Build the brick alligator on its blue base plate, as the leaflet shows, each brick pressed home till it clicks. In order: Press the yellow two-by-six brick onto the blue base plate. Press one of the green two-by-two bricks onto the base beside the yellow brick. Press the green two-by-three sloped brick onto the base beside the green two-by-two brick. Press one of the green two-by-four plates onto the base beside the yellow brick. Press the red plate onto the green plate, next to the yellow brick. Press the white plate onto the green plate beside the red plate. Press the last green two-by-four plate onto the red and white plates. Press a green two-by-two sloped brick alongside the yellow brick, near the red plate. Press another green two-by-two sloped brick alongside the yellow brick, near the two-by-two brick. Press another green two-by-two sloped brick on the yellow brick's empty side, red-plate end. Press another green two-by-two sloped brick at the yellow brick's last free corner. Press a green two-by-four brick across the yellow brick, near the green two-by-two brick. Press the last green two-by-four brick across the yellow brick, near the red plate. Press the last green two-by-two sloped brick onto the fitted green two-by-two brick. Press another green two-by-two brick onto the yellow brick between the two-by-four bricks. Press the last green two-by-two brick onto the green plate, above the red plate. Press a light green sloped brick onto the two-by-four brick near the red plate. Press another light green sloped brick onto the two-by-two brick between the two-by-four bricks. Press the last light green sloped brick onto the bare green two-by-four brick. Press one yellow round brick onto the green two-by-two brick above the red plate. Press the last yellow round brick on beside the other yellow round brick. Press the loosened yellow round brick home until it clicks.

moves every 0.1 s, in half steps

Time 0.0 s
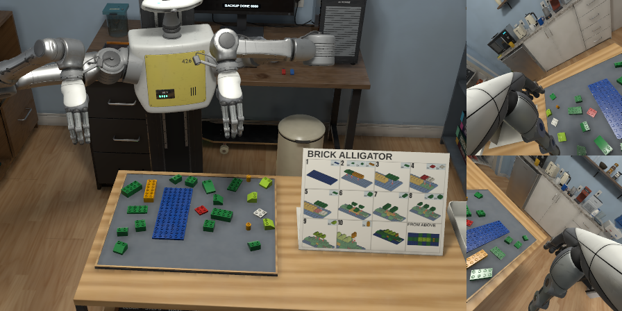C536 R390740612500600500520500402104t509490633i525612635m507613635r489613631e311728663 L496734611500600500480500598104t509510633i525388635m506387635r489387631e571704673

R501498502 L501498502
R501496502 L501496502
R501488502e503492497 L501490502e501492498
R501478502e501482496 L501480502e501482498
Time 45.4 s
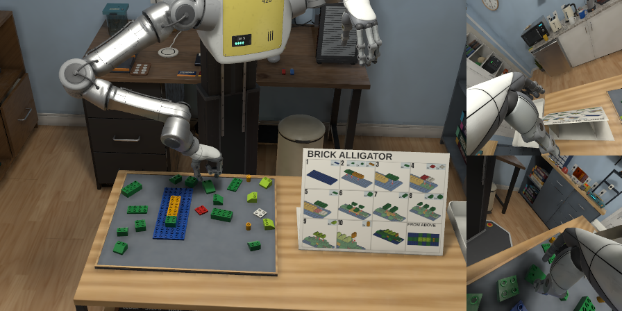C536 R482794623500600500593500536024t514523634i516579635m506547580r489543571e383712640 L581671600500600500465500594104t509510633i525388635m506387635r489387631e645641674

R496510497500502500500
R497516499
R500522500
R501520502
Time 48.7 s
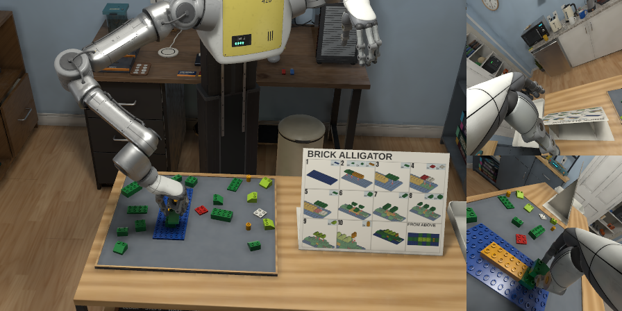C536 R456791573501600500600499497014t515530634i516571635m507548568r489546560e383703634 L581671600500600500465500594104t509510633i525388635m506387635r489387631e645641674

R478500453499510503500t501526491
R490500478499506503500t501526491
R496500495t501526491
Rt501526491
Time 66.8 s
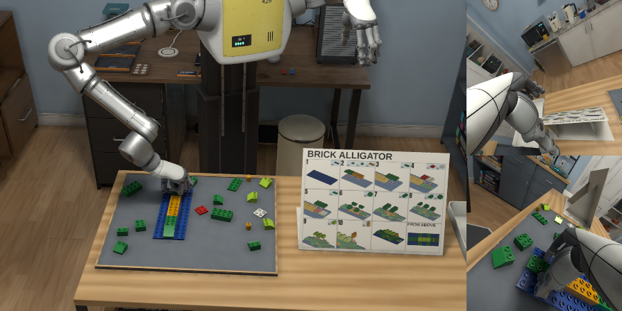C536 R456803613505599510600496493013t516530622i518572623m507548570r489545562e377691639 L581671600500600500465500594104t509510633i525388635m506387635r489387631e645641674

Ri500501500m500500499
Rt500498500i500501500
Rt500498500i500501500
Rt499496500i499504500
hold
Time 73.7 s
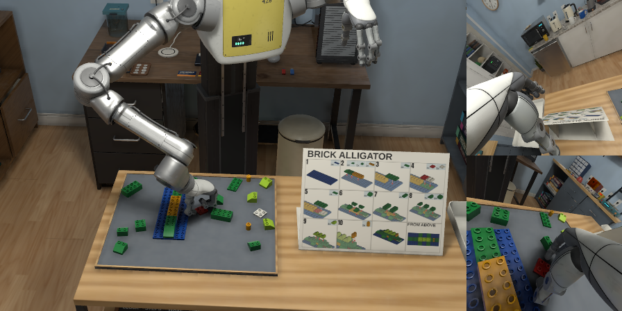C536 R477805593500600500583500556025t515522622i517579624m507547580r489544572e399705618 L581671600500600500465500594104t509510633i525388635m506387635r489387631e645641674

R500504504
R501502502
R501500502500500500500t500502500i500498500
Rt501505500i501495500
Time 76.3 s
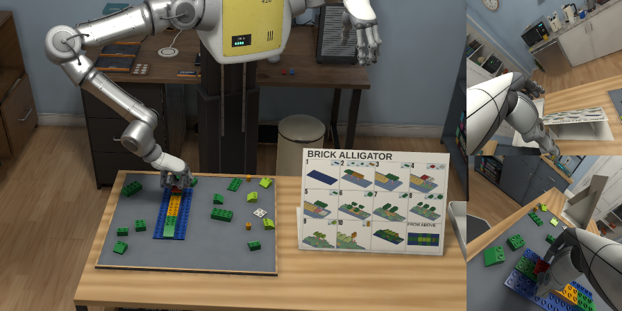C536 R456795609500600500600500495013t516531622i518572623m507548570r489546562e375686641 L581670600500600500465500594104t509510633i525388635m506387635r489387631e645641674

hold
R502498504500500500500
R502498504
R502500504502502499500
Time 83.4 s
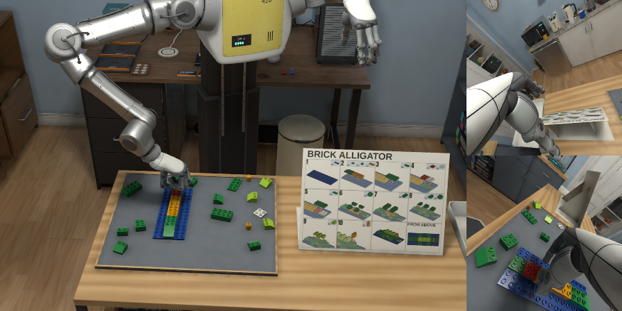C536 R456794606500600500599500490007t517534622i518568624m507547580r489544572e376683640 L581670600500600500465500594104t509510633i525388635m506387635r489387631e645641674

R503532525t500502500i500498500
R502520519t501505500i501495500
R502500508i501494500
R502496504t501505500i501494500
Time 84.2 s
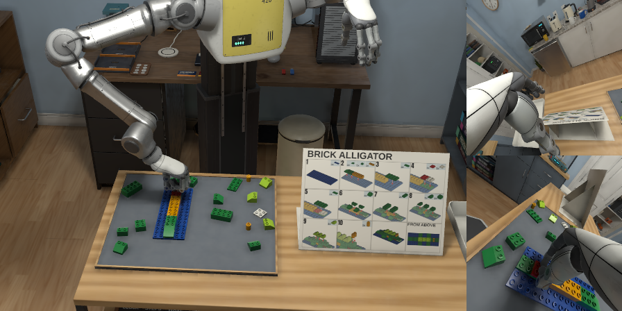C536 R456798609500600500599500490000t518543622i520558624m507547580r489544572e376688641 L581671600500600500465500594104t509510633i525388635m506387635r489387631e645641674

R502504504t501508497i501492496m500500498r500500498
R502504504t501503499i501496499m500500496r500500497
R502508504r500500497
R502518504i500498499m500500497r500500497
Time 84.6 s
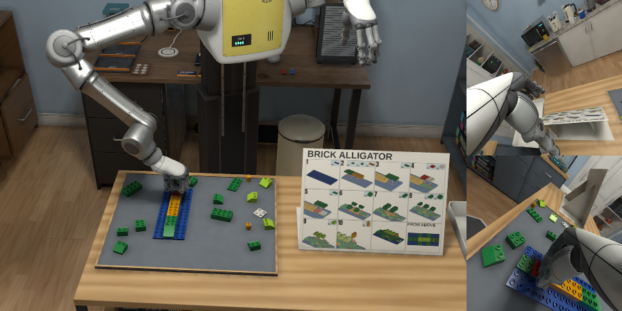C536 R456799609500600500599500490000t518543622i520555623m507547577r489544569e376689641 L581670600500600500465500594104t509510633i525388635m506387635r489387631e645641674

R500530504t501510496i501492496m500500497r500500497
R498540505t502517493i503487492m500500497r500500497
R497546504t502520493i503485492m500500497r500500497
R495546504t502520494m500500497r500501497
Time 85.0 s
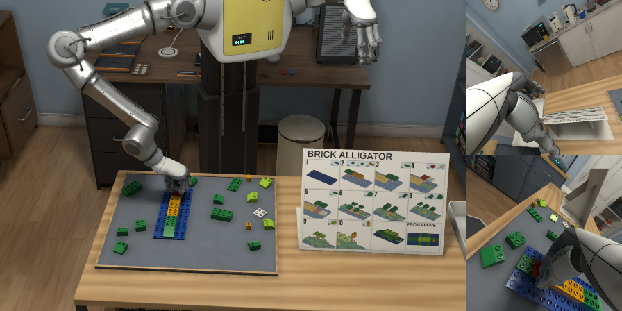C536 R457800609500600500599500490000t519543619i521553619m507547573r489544565e376690640 L582670601500600500465500594104t509510633i525388635m506387635r489387631e645641674

R495542503t502520495m500500497r500501497
R495528503t502520495m500500497
R493512503t502520495m500501497r500501498
R495496503t502519495
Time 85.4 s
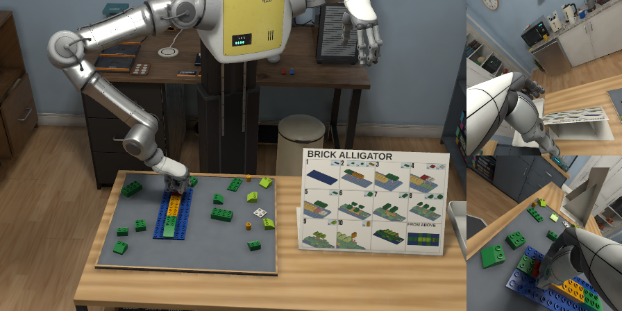C536 R457800609500600501599500490000t519544620i521553620m507547569r489545562e376690640 L582671600500600500465500594104t509510633i525388635m506387635r489387631e645641674

R496482502t502518493i503486493
R497474499t501511495i502492495m500500502r500500502
R499470494497500499500t499499499i499504499m500497505r500499506
R500478491t498490500i498512501m500498509r500497508
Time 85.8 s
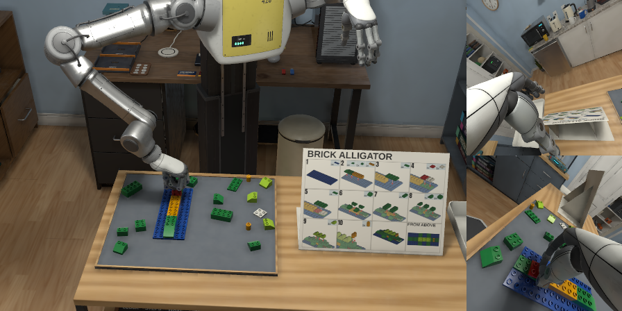C536 R456795608500600500599500490000t519545621i522556622m507547571r489545564e376685641 L581670600500600500465500594104t509510633i525388635m506387635r489387631e645641674

R501486488t498489501i497512501m499499508r500498507
R500492491i498509502m499501506r500500505
hold
Rm500501502
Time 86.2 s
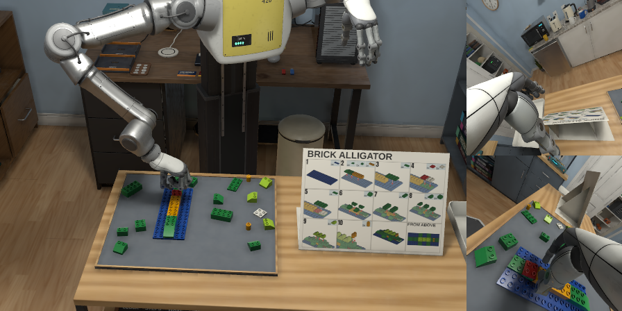C536 R456794606500600500599500490007t517534622i518568624m506546579r489544571e376683640 L581671600500600500465500594104t509510633i525388635m506387635r489387631e645641674

hold
hold
hold
Rt499496500i499503499
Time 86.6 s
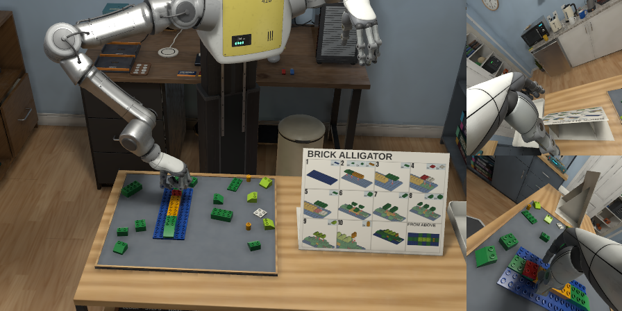C536 R456794606500600500599500490008t517534622i518569624m507547580r489544572e376683640 L581670600500600500465500594104t509510633i525388635m506387635r489387631e645641674

Rt499493500i499506499
Rt499490500i499509500
Rt499492500i499508500
hold
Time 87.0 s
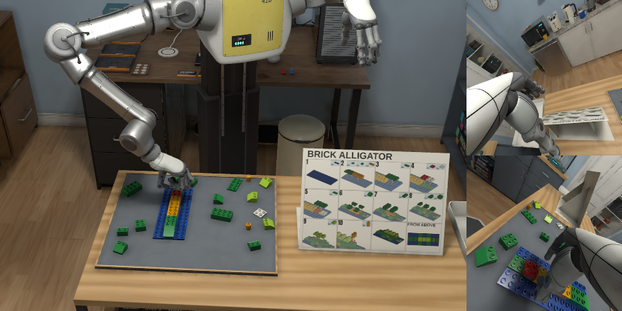C536 R456794606500600500599500490023t515524622i517578624m507547580r489544572e376683640 L581670600500600500465500594104t509510633i525388635m506387635r489387631e645641674

hold
Rt500499500
hold
R502500508500496500500
R502500514500486500500e512488479
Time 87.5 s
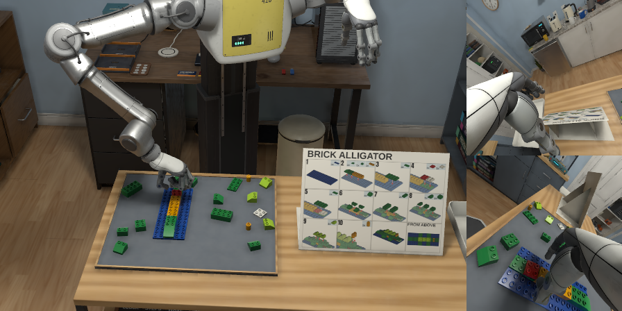C536 R456794606500600500600500491025t515522622i517579623m507547580r489544572e376683639 L581670600500600500465500594104t509510633i525388635m506387635r489387631e645641674

R504500518500480500500e516486473
R504500518500480500500
R505502515501484502500
R504504509
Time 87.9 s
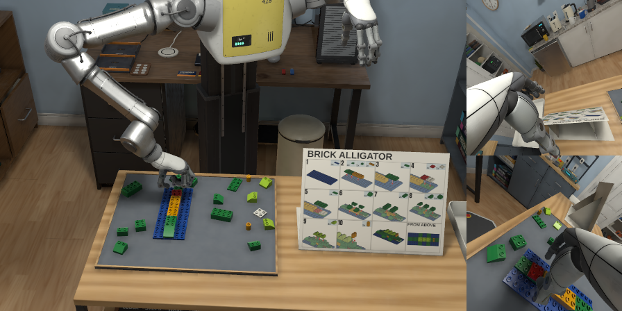C536 R456795609500600500600500505025t515522622i517579623m507547580r489544572e378681636 L582671600500600500465500594104t509510633i525388635m506387635r489387631e645641674

R501514506
R499522503
R501522502500500500500
R502514504
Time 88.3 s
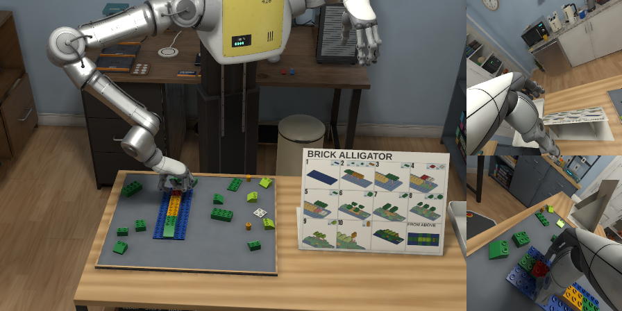C536 R456799609500600500600500505025t515522622i517579623m507547580r489544572e379684635 L581670600500600500465500594104t509510633i525388635m506387635r489387631e645641674

R502508504
R501506502
R501504502
hold
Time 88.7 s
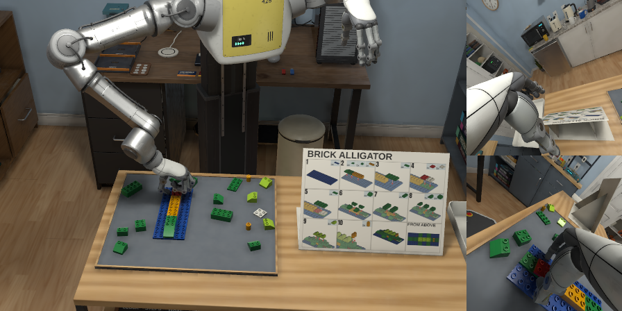C536 R456800609500600500600500505025t515522622i517579623m507547580r489544572e380685634 L581671600500600500465500594104t509510633i525388635m506387635r489387631e645641674

hold
Rt500502500i500498500
Rt501505500i501495500
hold
Rt501505500i501495500
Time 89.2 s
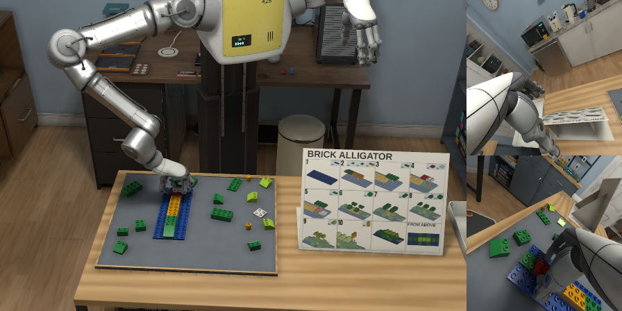C536 R456801609500600500600500505018t516527622i518575623m507547580r489544572e380685634 L581671600500600500465500594104t509510633i525388635m506387635r489387631e645641674

Rt501504500i500495500
Rt501504500
Rt500504500i500495500
Rt500499500i501495500
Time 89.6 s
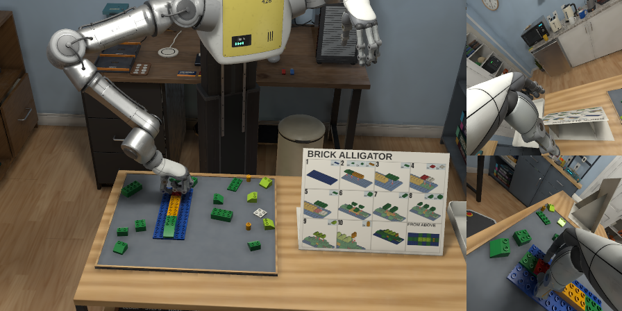C536 R456800609500600500600500505013t516530622i518571624m507547580r489544572e379685634 L581671600500600500465500594104t509510633i525388635m506387635r489387631e645641674

Rt500502499i500498499m500500499r500500499
Rt501505499i501496498m500500497r500500497
Rm500500496
Rt501506499r500500497
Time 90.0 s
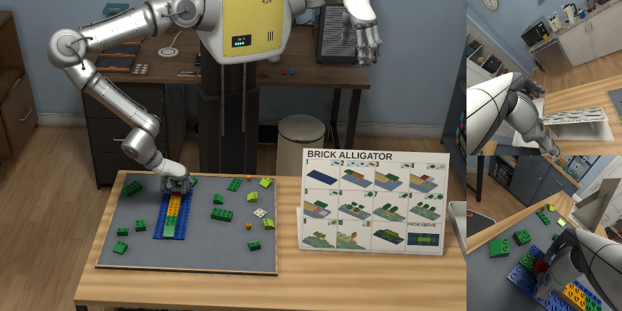C536 R456800609500600500600500505013t516530622i518570623m507547577r489544569e379685634 L581671600500600500465500594104t509510633i525388635m506387635r489387631e645641674

Rm500500497r500500497
Rm500500497r500500497
Rm500500497r500500497
Rm500500497r500500497
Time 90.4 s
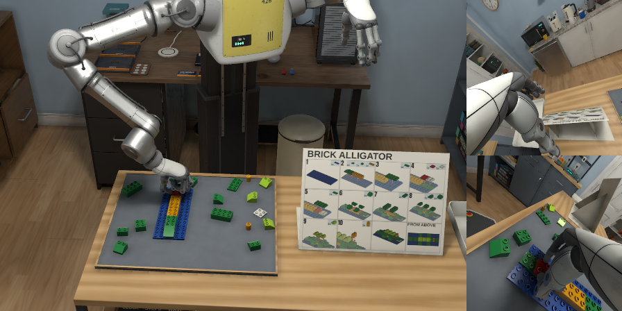C536 R456800609500600500600500505013t516530622i518571624m507547574r489544566e379685634 L581671600500600500465500594104t509510633i525388635m506387635r489387631e645641674

hold
R502496504m500501497r500501498
R502490504
R502486504
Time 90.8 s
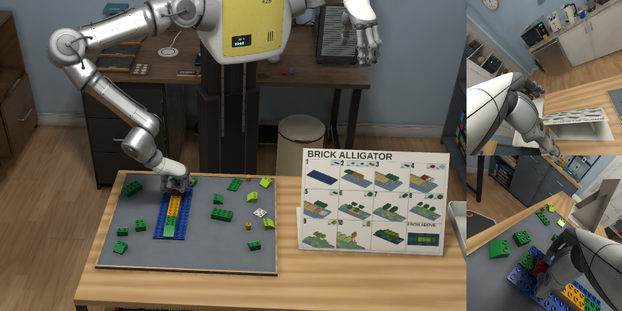C536 R456799609500600500600500505013t516530622i518571624m507548570r489545563e379685635 L581671600500600500465500594104t509510633i525388635m506387635r489387631e645641674

R501488502r500501499
hold
hold
hold
hold
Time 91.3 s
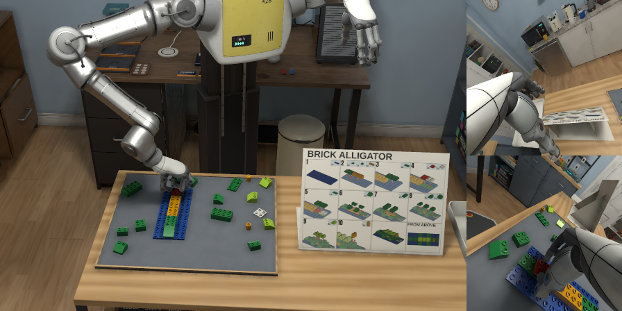C536 R456798609500600500600500505013t516530622i518571624m507548570r489546562e379684635 L581671600500600500465500594104t509510633i525388635m506387635r489387631e645641674

R502496504
R502486504
R502478504
R504484503
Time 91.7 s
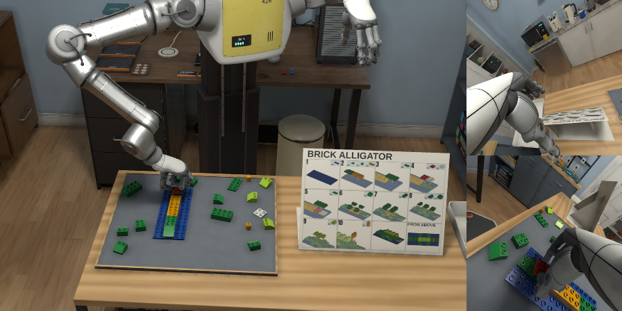C536 R456796610500600500600500505013t516530622i518571624m507548570r489546562e379682635 L581671600500600500465500594104t509510633i525388635m506387635r489387631e645641674

hold
R501498502
hold
hold
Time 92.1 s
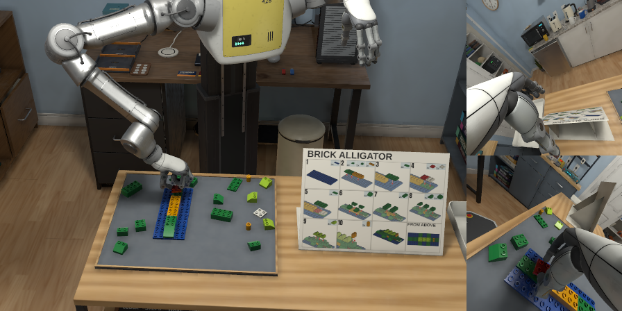C536 R456796609500600500600500506013t516530622i518571624m507548570r489546562e379682635 L581671600500600500465500594104t509510633i525388635m506387635r489387631e645641674

R501498502502508499500
R501498502505518497500
R499498503506522499500
R501498502504520500500
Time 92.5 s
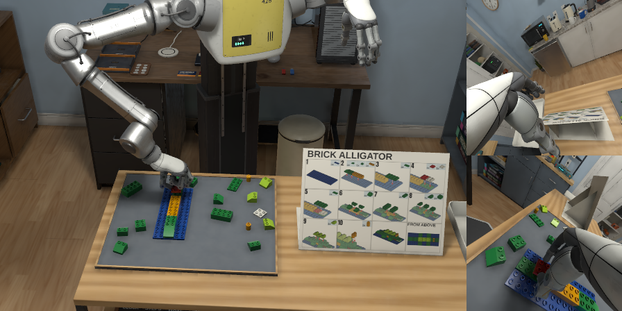C536 R456796609501600503600499495013t516530622i518571624m507548570r489546562e378682637 L581671600500600500465500594104t509510633i525388635m506387635r489387631e645641674

R502502504504512498500
R502506504
R502510499
R500516500498500501500
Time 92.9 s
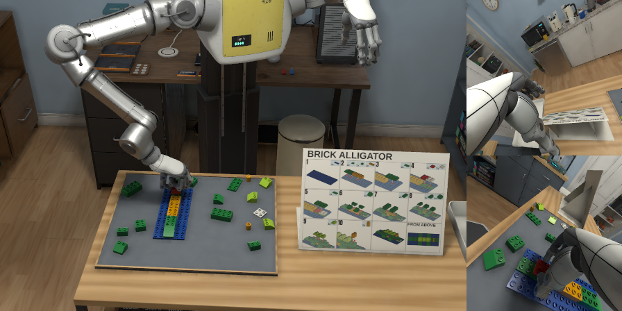C536 R456797609502600505599499489013t516530622i518571624m507548570r489546562e378684637 L581671600500600500465500594104t509510633i525388635m506387635r489387631e645641674

R501514502
R501510502
R501506502
R501506502
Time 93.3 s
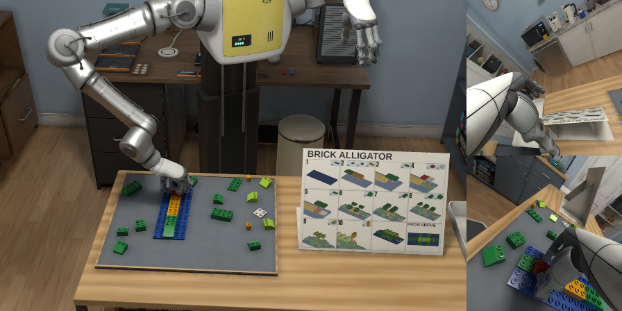C536 R456800609502600505599499489013t516530622i518571624m507548570r489546562e378686637 L581671600500600500465500594104t509510633i525388635m506387635r489387631e645641674

R502504504
hold
R502500504
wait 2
R504498503
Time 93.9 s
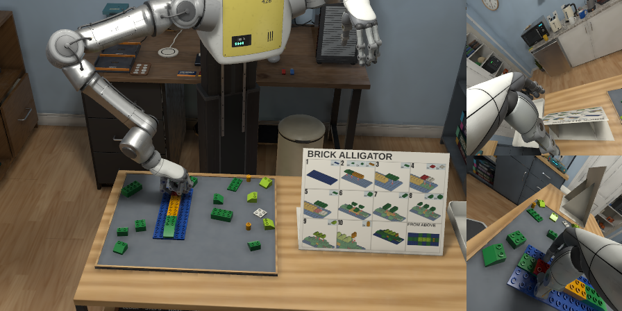C536 R456800609502600504599499489013t516530622i518571623m507548570r489546562e378687637 L581671600500600500465500594104t509510633i525388635m506387635r489387631e645641674

R504496503
R504496503
R504498503500498500500
R504502503
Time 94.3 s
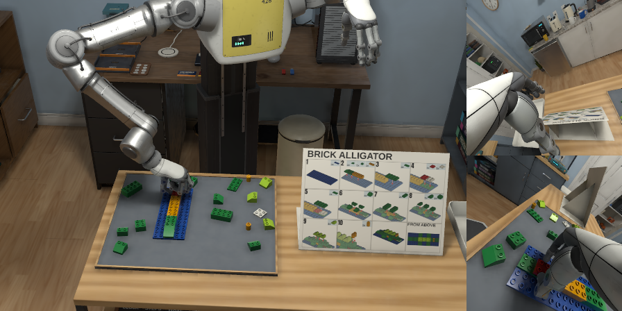C536 R456800609502600505600499490013t516530622i518571624m507548570r489546562e378687637 L581671600500600500465500594104t509510633i525388635m506387635r489387631e645641674

R502504504
R502506504
R502508504
hold
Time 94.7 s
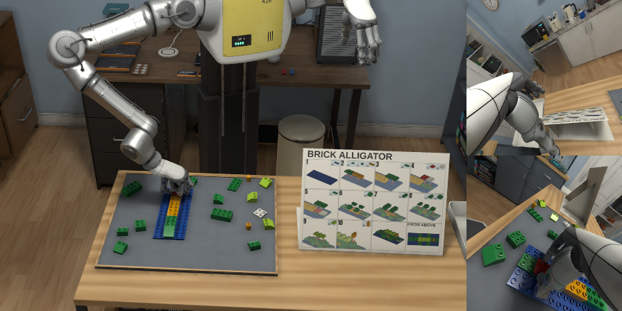C536 R456801609502600504600499490013t516530622i518571623m507548570r489546562e378687636 L581670600500600500465500594104t509510633i525388635m506387635r489387631e645641674

hold
hold
R502500504t502511497i501491497m500500501
R502496504
Rt501503499i501497499m501500500
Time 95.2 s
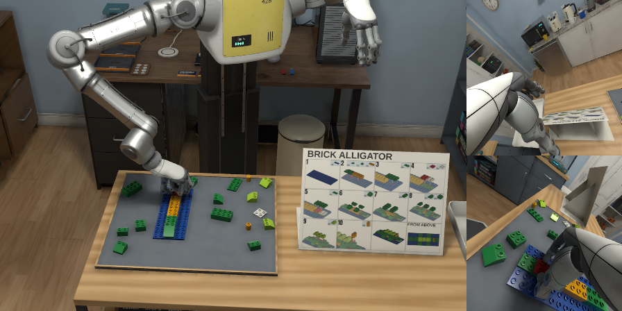C536 R456801609502600505600499490013t516530622i518571623m507548571r489546562e378687636 L581671600500600500465500594104t509510633i525388635m506387635r489387631e645641674

Rt500499500i500500499m500500499
Ri500501500
Rt500498500
Rt500497500i500502500m500500501r500500501
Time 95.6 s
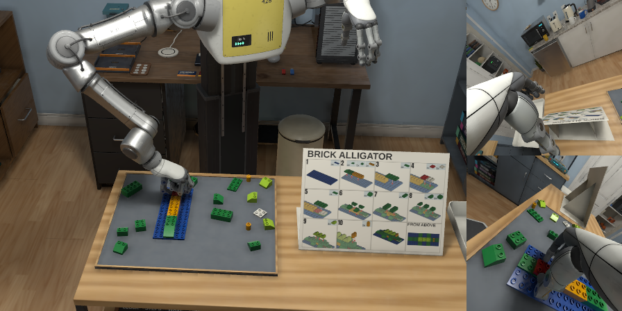C536 R456801609502600505600499490015t516529622i518572623m507548570r489546562e378687636 L581670600500600500465500594104t509510633i525388635m506387635r489387631e645641674

Rt499495500i499505500m500499505r500498505
Rm500499508r500498507
Rm500499507r500499506
Rm500500505r500500504
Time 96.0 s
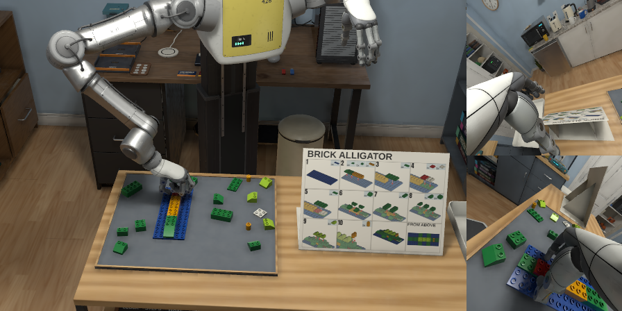C536 R456801609502600505600499490021t515524622i517576623m507547578r489544569e378687636 L581671600500600500465500594104t509510633i525388635m506387635r489387631e645641674

hold
R502494504m500500502
R499490503r500500501
R499488503495500503500
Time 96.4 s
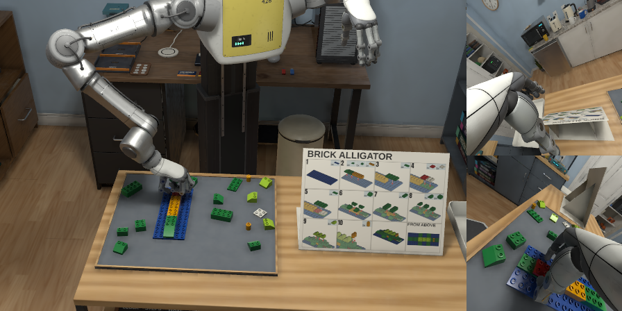C536 R456800609501600504600499490021t515524622i517576623m507547580r489544571e378686637 L581671600500600500465500594104t509510633i525388635m506387635r489387631e645641674

R502486504490500502500t500502500i500499500
R503486505492502502500t501505500i501496500
R502488504
Rt501505500i501496500
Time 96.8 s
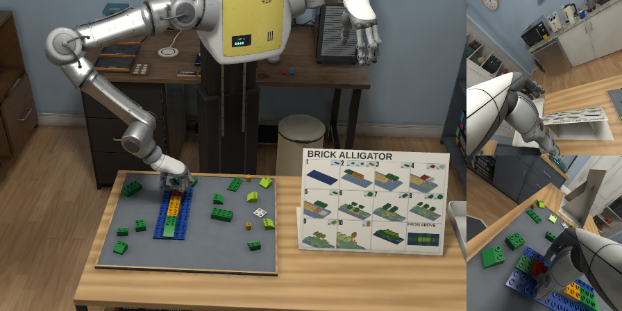C536 R456797609500600500599500490015t516528622i518573623m507547580r489544571e376687641 L581670600500600500465500594104t509510633i525388635m506387635r489387631e645641674

Rt501505500i500496500
Ri500496500
R502500504t501505500i500496500
Rt501505500i501496500
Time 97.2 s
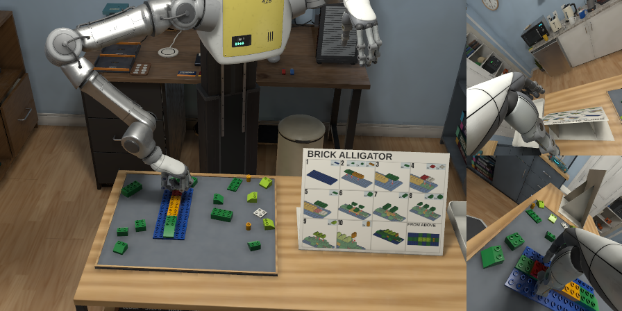C536 R456798609500600500599500490009t517533622i518569623m507547580r489544571e376687641 L581671600500600500465500594104t509510633i525388635m506387635r489387631e645641674

R502500504i501496500
R502500504t501504500i500496500
R501502502t501504500i500496500
R501502502t501504500i500496500
